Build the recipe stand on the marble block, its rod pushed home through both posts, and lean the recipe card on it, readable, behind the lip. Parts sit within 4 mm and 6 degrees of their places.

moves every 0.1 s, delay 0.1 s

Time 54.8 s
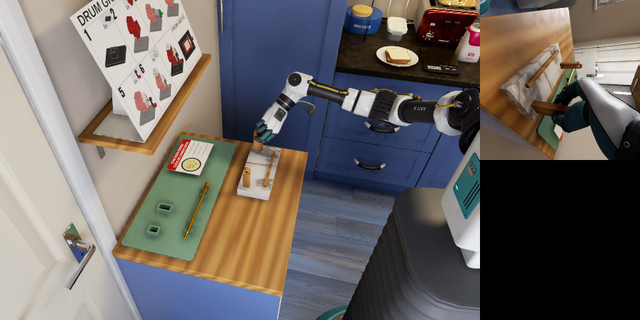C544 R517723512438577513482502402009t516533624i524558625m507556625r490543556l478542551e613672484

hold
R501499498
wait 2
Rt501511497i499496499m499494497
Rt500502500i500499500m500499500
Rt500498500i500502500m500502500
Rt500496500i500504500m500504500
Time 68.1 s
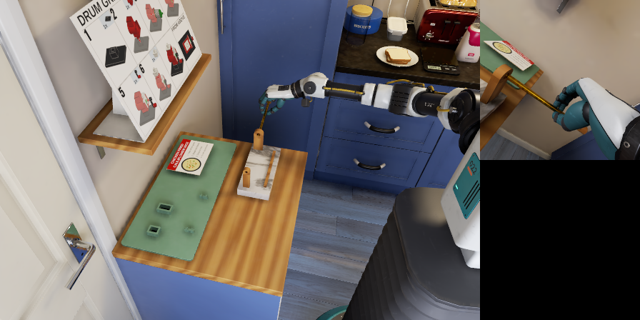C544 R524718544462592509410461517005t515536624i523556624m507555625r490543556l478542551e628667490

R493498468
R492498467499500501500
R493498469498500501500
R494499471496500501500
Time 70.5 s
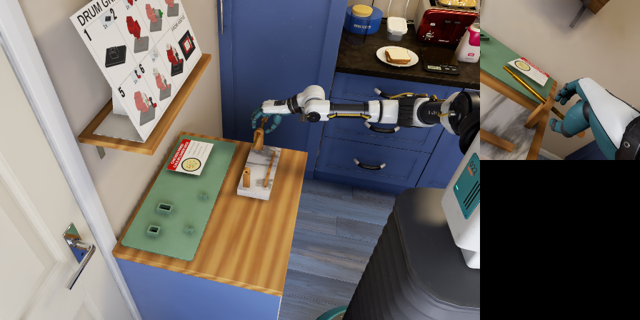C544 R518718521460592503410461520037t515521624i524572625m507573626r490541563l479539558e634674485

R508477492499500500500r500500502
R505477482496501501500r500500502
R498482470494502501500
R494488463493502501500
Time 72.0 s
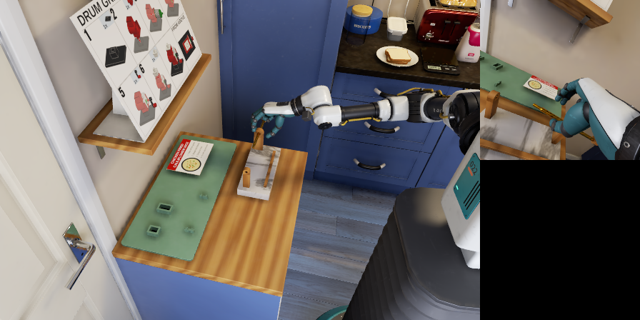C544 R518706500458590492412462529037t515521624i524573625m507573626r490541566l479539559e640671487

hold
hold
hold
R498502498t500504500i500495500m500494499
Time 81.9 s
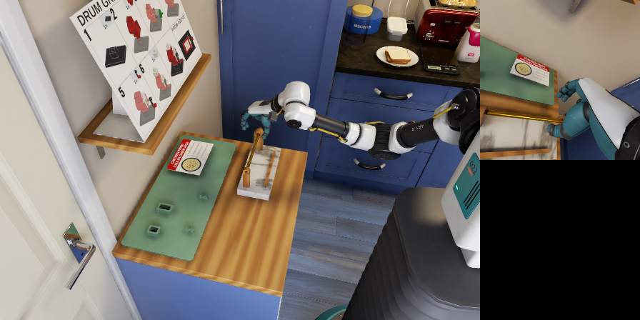C544 R511704498488599506417487554058t515510625i523583626m507583625r490540566l479539560e611690469

B495475529
B495470534
B494466538
B494463542
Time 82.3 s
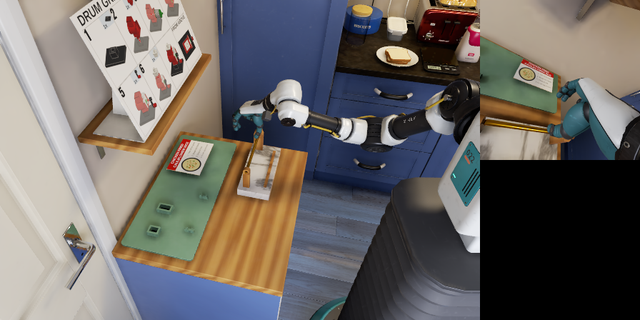C544 R504704499487599504413487547058t515510625i523583626m507583625r490540566l479539560e606690477

B493461546
B493458549
B493456551
B493455552
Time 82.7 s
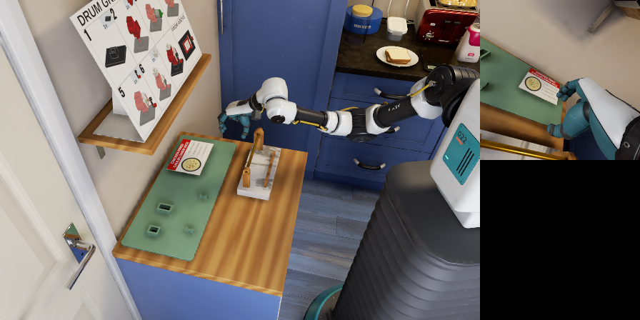C544 R494704498487599503408487536058t515510625i523583626m507583625r490540566l479539560e596690489

B492455552
B492454553
B493456551
B493458549
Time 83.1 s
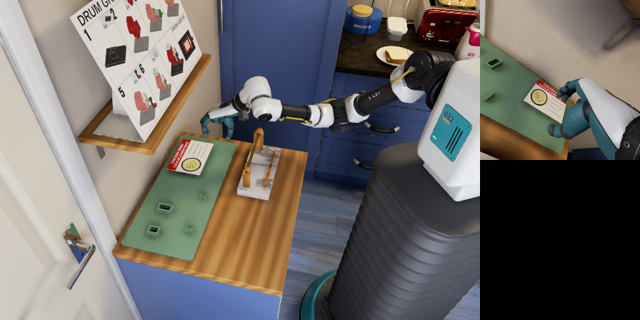C544 R478704493487599500403487519058t515510625i523583626m507583625r490540566l479539560e582690502

B493460548
B493462545
B494464541
B494467537
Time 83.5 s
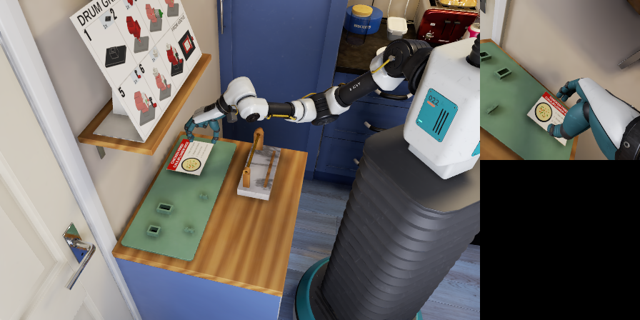C544 R467704487487599498401487505058t515510625i523583626m507583625r490540566l479539560e568690511

B495472533
B496477528
B497482521
B497487515
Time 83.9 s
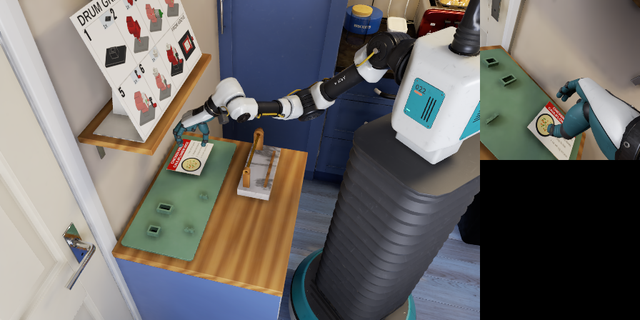C544 R459704483487599497401487494058t515510625i523583626m507583625r490540566l479539560e557690516

B498492510
hold
hold
hold
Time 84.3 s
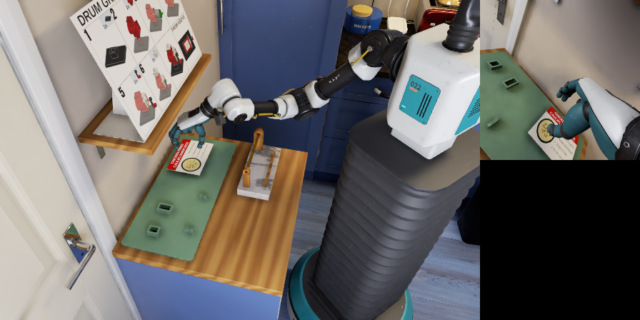C544 R457704481487599497401487491058t515510625i523583626m507583625r490540566l479539560e554690518

hold
hold
R499503503500501499500
R497508506500503498500
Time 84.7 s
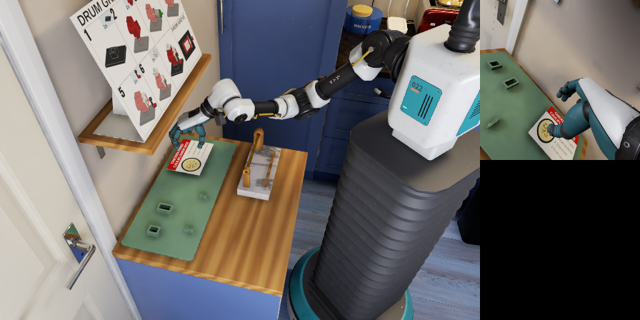C544 R457704480487599497401487491058t515510625i523583626m507583625r490540566l479539560e554690518

R493516511501505496500
R490524516501507495500
R487531521500509493500
R484533526500510491500
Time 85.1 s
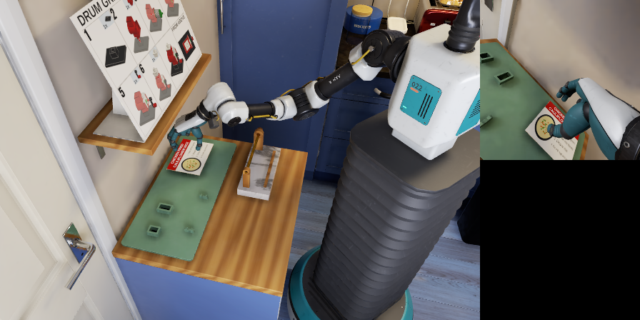C544 R455710484491600498400491497058t515510625i523583626m507583625r490540566l479539560e553689517

R482528530500510490500
R482522532500511489500
R484517529500510490500
R488514525500509491500
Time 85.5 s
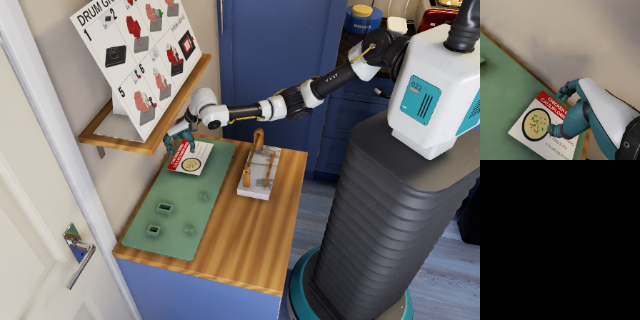C544 R446725498508600498401508514058t515510625i523583626m507583625r490540566l479539560e546685512

R494510518500506494500
R498505511500504496500
R501501505
hold
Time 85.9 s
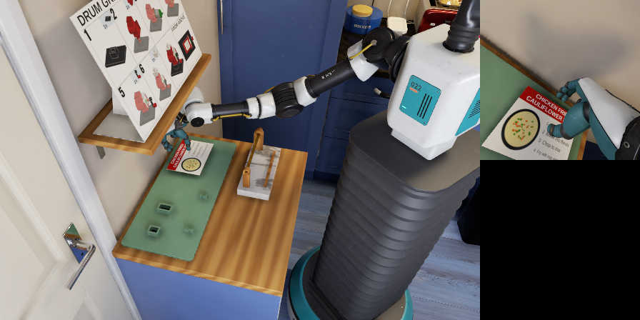C544 R443730506518598496405519523058t515510625i523583626m507583625r490540566l479539560e538679508

R502498500
hold
hold
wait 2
R502497499
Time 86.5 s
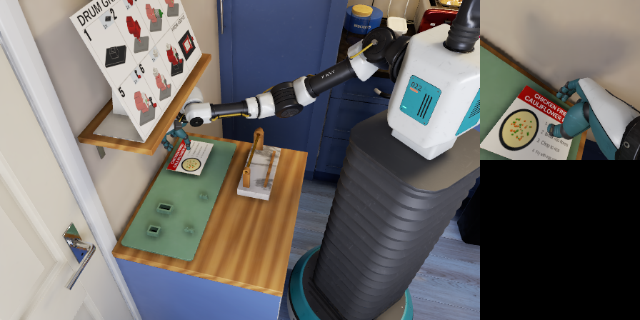C544 R443731507519598496405519524058t515510625i523583626m507583625r490540566l479539560e538679507

hold
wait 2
R502502499
R503506498499500500500
R503509498499500499500
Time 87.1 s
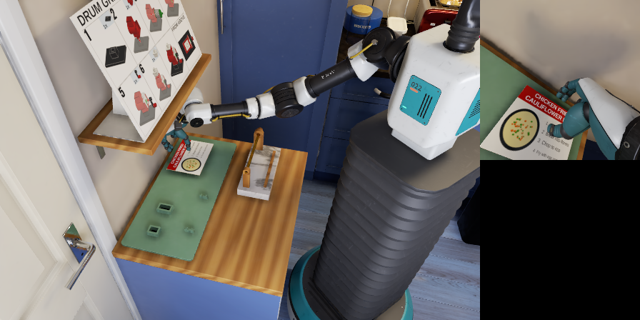C544 R443732506519598496405519524058t515510625i523583626m507583625r490540566l479539560e538679507

R503510499
R502508499500500498500
R502505500499501498500
R504502499499501498500
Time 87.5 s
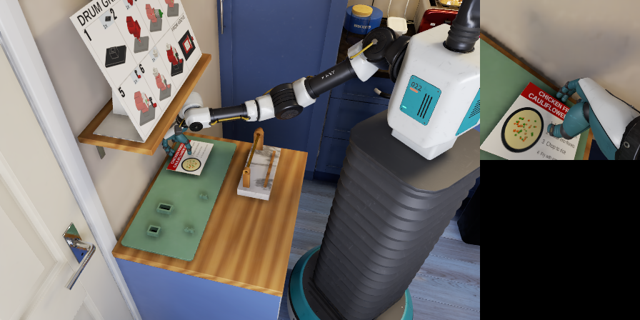C544 R443736506521598495405522523058t515510625i523583626m507583625r490540566l479539560e538679505

R508500498500500498500
R512498497499500497500
R515497497498500495500
R517496496498500492500
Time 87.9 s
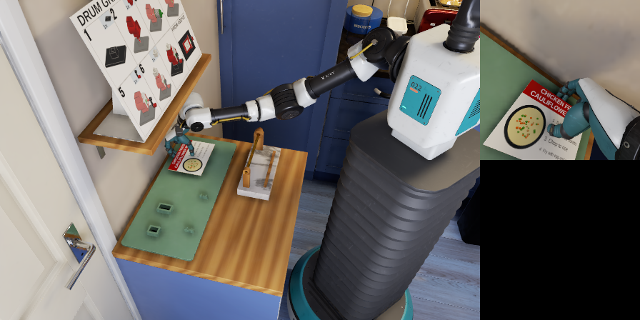C544 R447737505525596493406526524058t515510625i523583626m507583625r490540566l479539560e538679506

R518495496498500490500
R519495495498500490500
R519495495498500490500
R517496496497500491500
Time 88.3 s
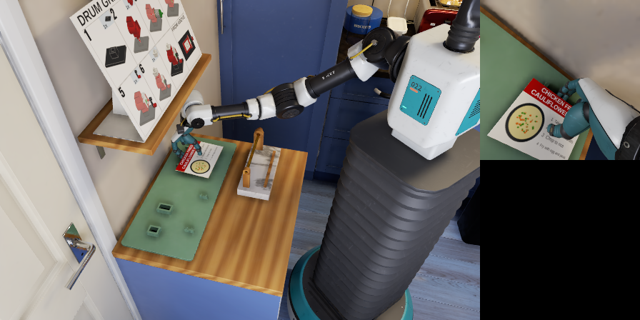C544 R453736504537592491410538523058t515510625i523583626m507583625r490540566l479539560e539680507

R514496497498500493500
R511497497499500495500
R508497497499500496500
R505497498
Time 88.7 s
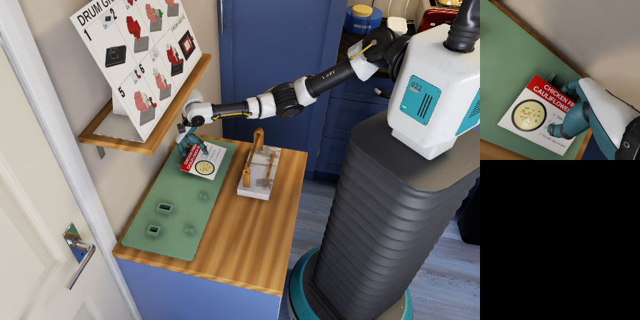C544 R460735502547587488415549522058t515510625i524584626m507583625r490540566l479539560e539679508

hold
hold
hold
hold
R500495500500499501500t500505500i500495500m500495500
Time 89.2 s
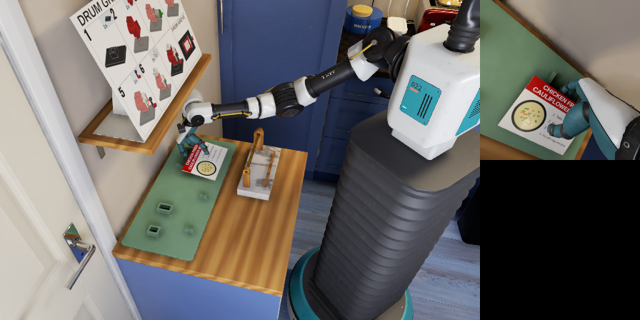C544 R460735502548587488416550522058t515510625i524584626m507583625r490540566l479539560e539679508

R499492499500499502500
R501490499501500505500m500495500
R504488499502500507500t500504500i500495500m500495500
R507484499502500509500t500504500i500495500m500495500
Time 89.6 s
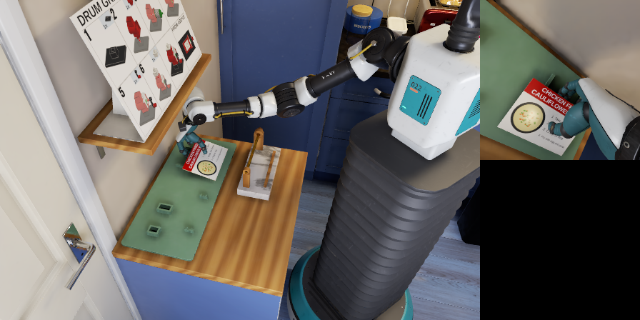C544 R460732502544589489414545521049t515515625i524579626m507578625r490540566l479539560e540680509

R509482499502500510500t500504500i500494500m500495500
R511480498502500509500t500504500i500494500m500495500
R512479497502500509500t500504500i500494500m500495500
R514480496502500507500t500505500i500494500m500495500
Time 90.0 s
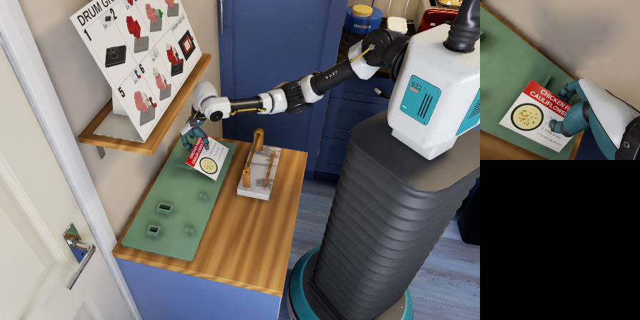C544 R463725501531595492408532523038t515519625i524572626m507572625r490540566l479539560e547684519

R516481495502500505500t500505500i500494500m500495500
R516483495501500503500t500505500i500494500m500494500
R516485496500500502500t500505500i500494500m500494500
R516488496t500506500i500494500m500494500
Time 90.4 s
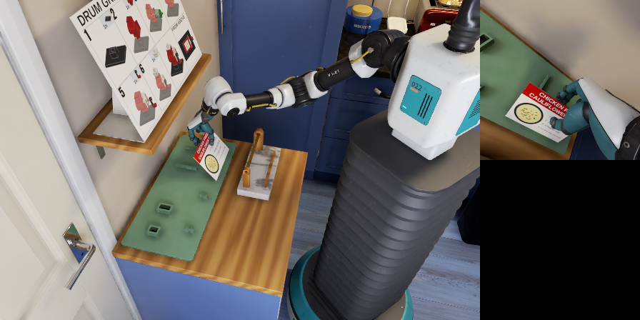C544 R469718500523597494406524523025t515525625i524565626m507565626r490540566l479539560e553684527

R514491496t500506500i500494500m500494500
R512494496500500499500t500506500i500493500m500494500
R510495496t500506500i500493500m500494500
R508497497500500499500t500506500i500493500m500494500
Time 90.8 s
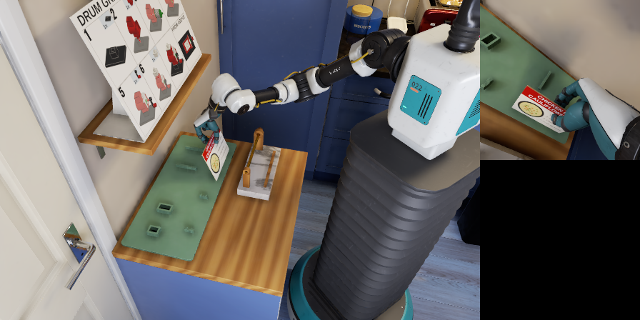C544 R475715498524597494406524523011t515532625i524558626m507558626r490540566l479539560e556683533

R505498498500500498500t500506499i500494499m500494499
R501498499t500506499m500495499
Rt500504500
R499499500t500507498i499496499m499497499l500500499
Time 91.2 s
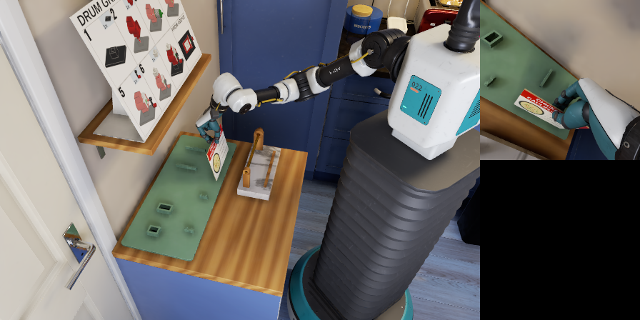C544 R476715498525597494406526523001t515537625i524552626m507552625r490540566l479539560e556683533

Rt501513495i498493497m499495497r500500497l500500497
R501499499t502518493i497490496m499492496
Rt502517493r500500497
Rm499492496r500500497l501501498
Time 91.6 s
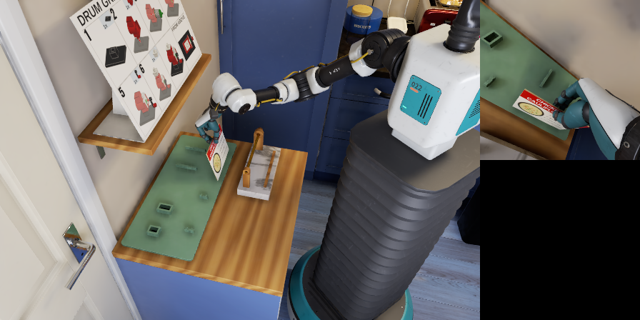C544 R476715498525597494406526523000t515538624i524551625m506552625r490540564l479539557e556683533

Rr500500497l501501498
Rl501501498
Rr500500497l500500498
hold
R500499499r500501497l500500498
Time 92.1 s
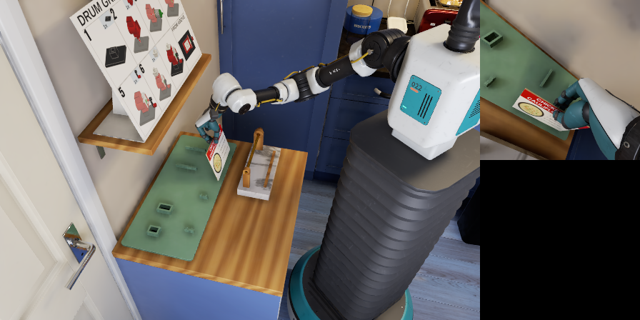C544 R476715498525597494406526523000t515538624i523551625m506552625r490540559l479540554e556683533

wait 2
Rr499501499l500501499
hold
R501495500
R501491500r500501499l500501499
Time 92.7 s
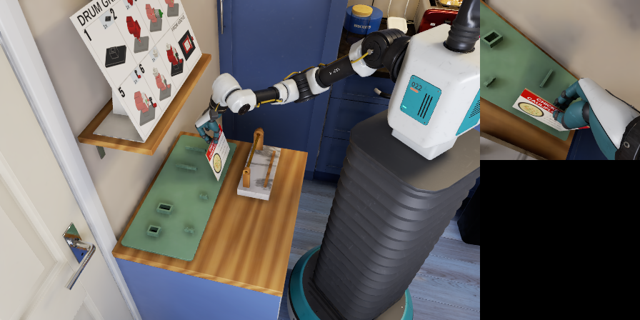C544 R475715498525597494406526523000t515538624i523551625m506552625r490541557l479541552e556683533

R502483498499499500500
R504473496
R508465492498499499500
R514460487497497497500
